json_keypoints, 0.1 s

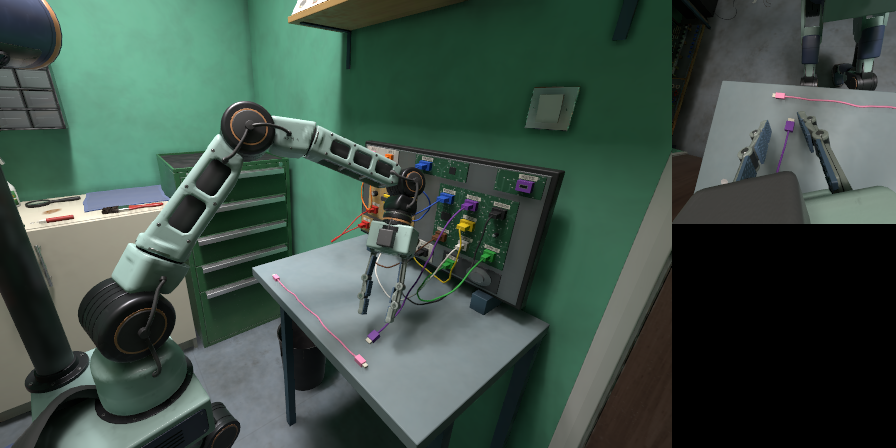R 432 -191 81, -48 -18 -86, -25 97 -6, 49. Base. Camera -14 -516 488, 65 67 -37, 72 -69 2
{"arm": {"points": [490.1, -169.1, 183.3, 440.7, -224.5, 82.8, 423.1, -157.8, 78.5]}, "base": [0.0, 0.0, 0.000]}

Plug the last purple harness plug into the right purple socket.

{"arm": {"points": [487.8, -169.5, 182.7, 439.5, -224.2, 81.4, 422.5, -157.4, 77.0]}, "base": [-0.1, 0.0, 0.000]}
